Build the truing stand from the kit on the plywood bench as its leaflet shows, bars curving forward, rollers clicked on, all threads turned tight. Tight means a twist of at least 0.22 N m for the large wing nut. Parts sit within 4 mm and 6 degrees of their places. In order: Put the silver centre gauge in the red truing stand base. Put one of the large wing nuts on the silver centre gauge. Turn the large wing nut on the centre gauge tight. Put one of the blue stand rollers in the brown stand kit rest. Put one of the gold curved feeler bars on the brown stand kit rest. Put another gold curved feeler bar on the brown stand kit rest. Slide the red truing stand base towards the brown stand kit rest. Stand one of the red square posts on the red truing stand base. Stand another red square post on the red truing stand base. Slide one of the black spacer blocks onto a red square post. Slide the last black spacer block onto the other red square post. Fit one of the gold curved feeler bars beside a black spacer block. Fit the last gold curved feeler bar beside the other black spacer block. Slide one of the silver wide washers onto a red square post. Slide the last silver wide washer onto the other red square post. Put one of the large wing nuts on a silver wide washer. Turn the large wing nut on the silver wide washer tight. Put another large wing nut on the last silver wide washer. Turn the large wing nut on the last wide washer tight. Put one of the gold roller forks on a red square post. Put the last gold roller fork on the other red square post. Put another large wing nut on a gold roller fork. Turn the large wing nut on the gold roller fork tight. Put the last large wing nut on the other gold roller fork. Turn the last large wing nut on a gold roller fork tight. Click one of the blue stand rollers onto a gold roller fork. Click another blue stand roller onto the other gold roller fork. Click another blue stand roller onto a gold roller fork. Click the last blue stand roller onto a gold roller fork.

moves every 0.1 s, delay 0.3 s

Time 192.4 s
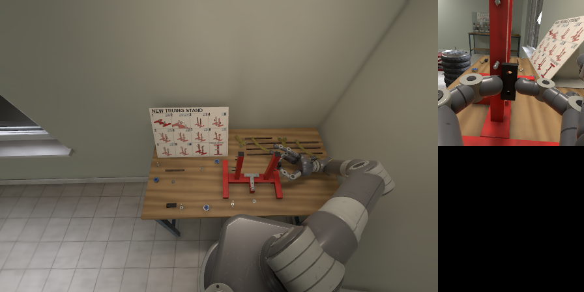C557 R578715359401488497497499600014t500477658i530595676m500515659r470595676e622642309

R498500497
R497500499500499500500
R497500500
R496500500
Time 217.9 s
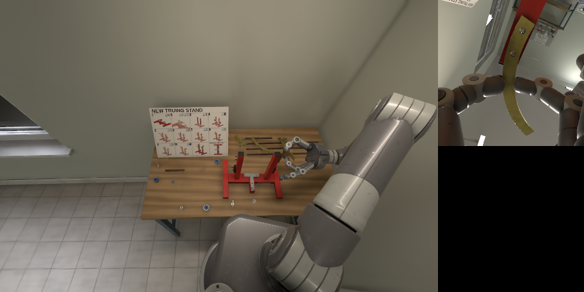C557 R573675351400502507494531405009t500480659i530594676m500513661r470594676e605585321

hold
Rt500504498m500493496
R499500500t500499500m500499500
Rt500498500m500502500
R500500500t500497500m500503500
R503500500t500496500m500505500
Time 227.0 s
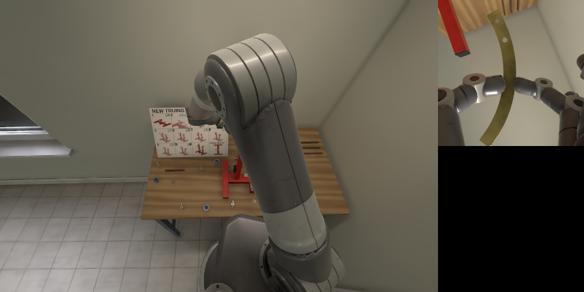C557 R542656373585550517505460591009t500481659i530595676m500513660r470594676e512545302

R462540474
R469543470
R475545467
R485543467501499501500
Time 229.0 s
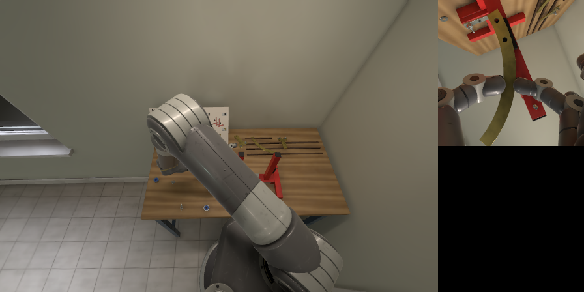C557 R515697350589543517503458591009t500481659i530595676m500513660r470594676e483576310

R504500500
R504499500
R503499500
R502500500
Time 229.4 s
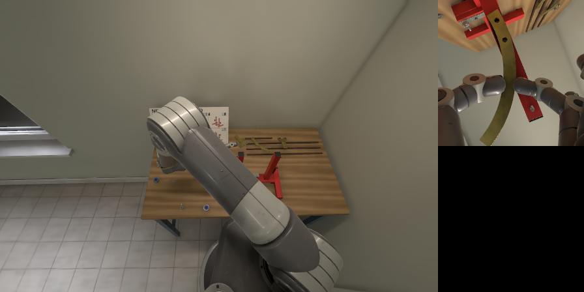C557 R516697351590541516503458591009t500481659i530595676m500513660r470594676e482579311

hold
hold
hold
R502499500
R504499500
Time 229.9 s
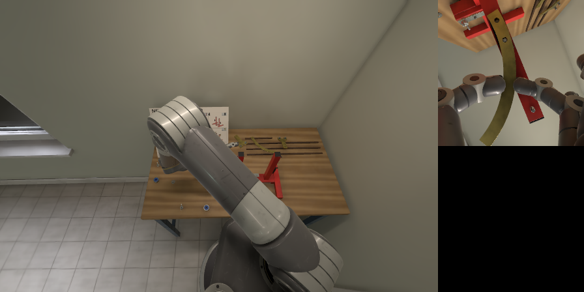C557 R517697351590541516503458591009t500481659i530595676m500513660r470594676e482578311

R506500500
R506500500
hold
hold
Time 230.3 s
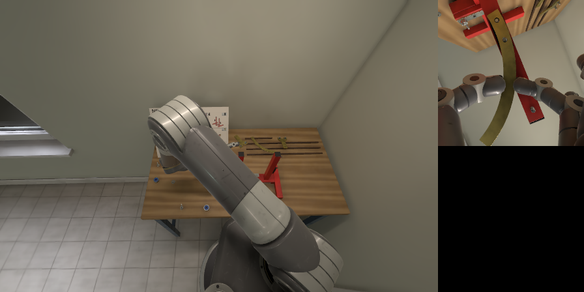C557 R519697351590541516503458591009t500481659i530595676m500513660r470594676e482578311

hold
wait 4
R501500499t500507496m500490495
Rt500503498m500496498
R501500500t500499500m500501500
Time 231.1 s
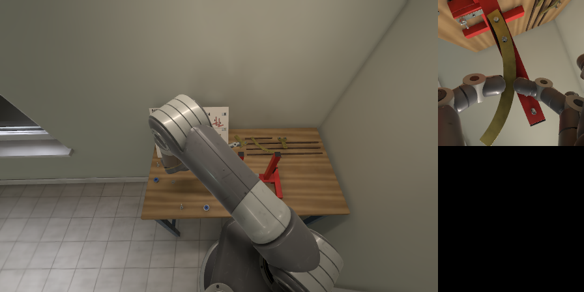C557 R520697351590541516503458591009t500481659i530595676m500513660r470594676e483578311

R500500500t500498500m500502500
R498499500t500496500m500504500
R494499500t500495500m500505500
R488497499t500495500i500514493m500507500r500513494
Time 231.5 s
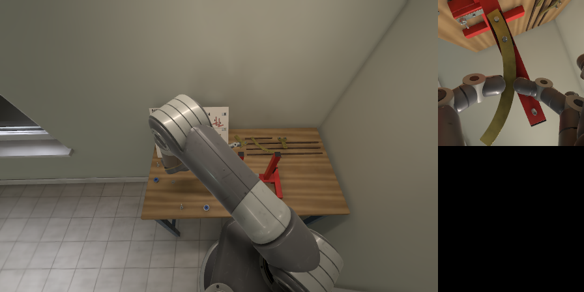C557 R520697351590541516503458591009t500480658i530595676m500513660r470594676e483578311

R482496498t500497500i500517491m500505500r500520489
R481496498t500500499i500517490r500522487
R484497498i500516489r500517488
R489498499i500513490r500511492
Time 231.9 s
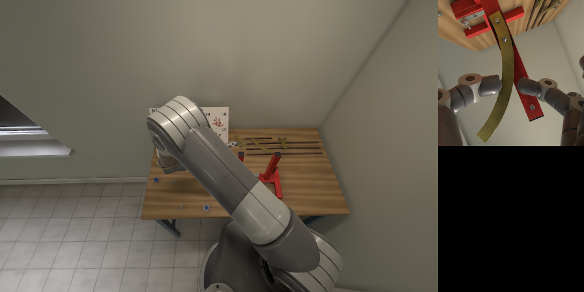C557 R516696351590541516503458591020t500475658i530602673m500519660r470601673e482578310

R494499500t500501500i500509492r500507495
R498499500
Ri500505496r500501499
Ri500505496
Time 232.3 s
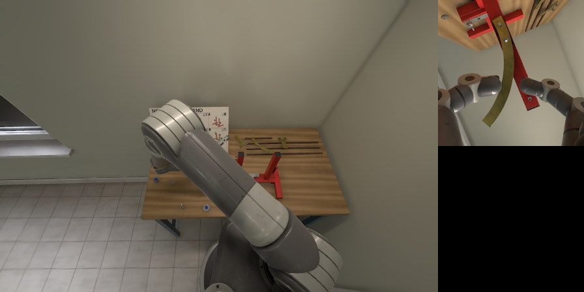C557 R510695350590541516503458591022t500476657i530621660m500521660r470623659e480579308

Rr500502498
R499499501500501501500t500496500m500504500
R496496507501504509500t500493500m500508500e518484508
R496493515501507519500m500507500r500503497
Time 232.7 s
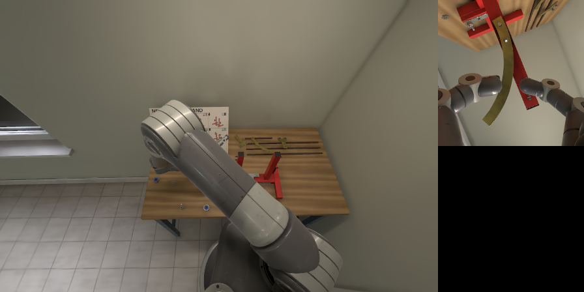C557 R509695350590541516503458591021t500476658i530623659m500521660r470623659e479579308

R511496530501510525500
R526502542501511527500e552469520
R536508547500510526500e552477520
R541512545500509523500
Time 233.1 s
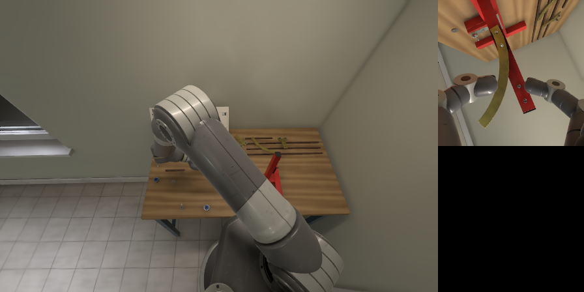C557 R508693355582556510517459589034t500471658i530624657m500528660r470622659e487572311

R544515542501508520500
R545518540501507519500
R546522538501507518500
R545524537502506517500
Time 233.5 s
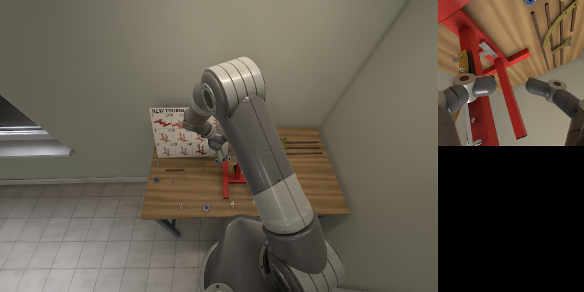C557 R524698374558581500544469584036t500470657i530624657m500529660r470622659e509563321

R544527536502506516500
R543530534502506515500
R542534533502505515500
R539536531502505515500
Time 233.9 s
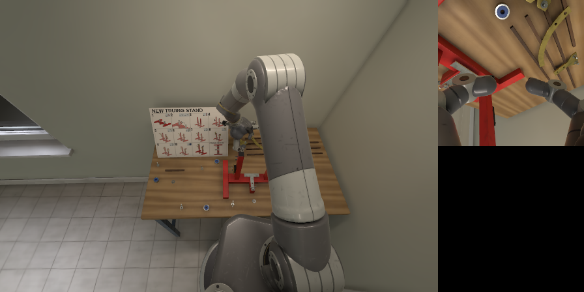C557 R542708391536593496558481579036t500470657i530624657m500529660r470622659e531566331

R534535526503506514500e555537512
R526532521503506513500
R517526514503504511500
R509519507503503509500
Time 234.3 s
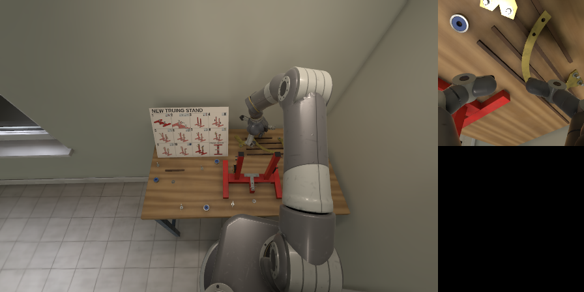C557 R559723404515599495568493573036t500470657i530624657m500529660r470622659e554580340

R503510503503502505500
R501504500
hold
hold
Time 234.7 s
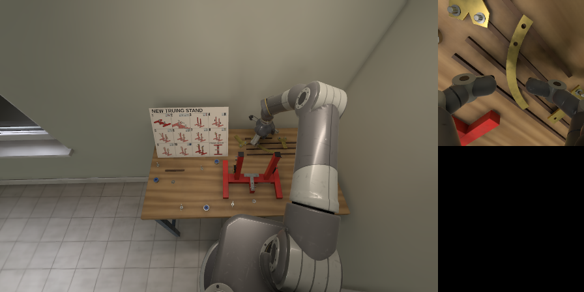C557 R565733410501600498573501568036t500470657i530624657m500529660r470622659e570593342

R500512500t500506501m500496500r500503497
R500524500t500507501m500495500
R500525499t500506500m500495500
R500518500m500495500r500503497
